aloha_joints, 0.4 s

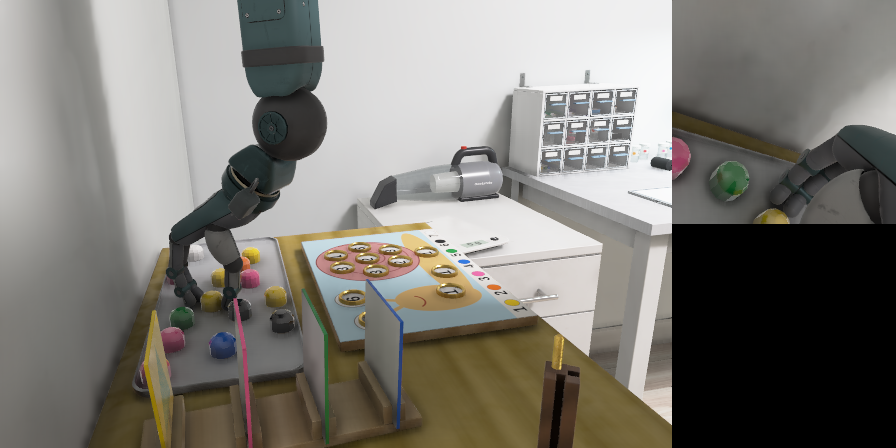R joints 19 87 94 -40 0, 522 -141 819, 1 -1 -100, 95 -32 1, 34, tips 15 22 124, 21 71 125, 4 72 125. Torso joints 919. Camera 323 413 1085, 7 -95 -30, -100 -7 -4
[0.328, 1.527, 1.646, -0.691, -0.003, 0.36, 0.015, 0.022, 0.124, 0.021, 0.071, 0.125, 0.004, 0.072, 0.125, 0.919]

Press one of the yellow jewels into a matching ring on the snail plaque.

[0.330, 1.516, 1.665, -0.703, -0.004, 0.25, 0.015, 0.027, 0.124, 0.021, 0.065, 0.125, 0.004, 0.065, 0.125, 0.919]
